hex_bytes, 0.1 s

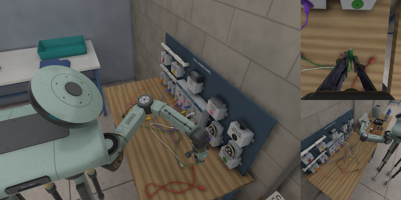R 281 960 625, 19 98 8, 38 0 -93, 13. Base. Camera 1072, 0 63 77, 100 0 0

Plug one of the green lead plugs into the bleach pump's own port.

8178348057FB7FF810FFF800800800
